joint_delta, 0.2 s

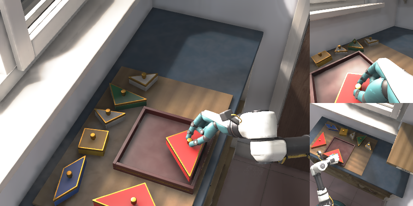R joints 16 -2 98 -45 -77 106, 535 -339 90, 65 -8 -75, -10 -99 2, 3, tips 16 33 124, 16 58 126, 6 45 62, -10 43 56, -22 42 51. Torso joints 332. Base. Camera 949 361 1084, -27 -63 -72, -92 39 0

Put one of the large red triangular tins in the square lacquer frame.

R496499495498506507497t502516495i502484494m500500500r500500500l500500500 B500500500
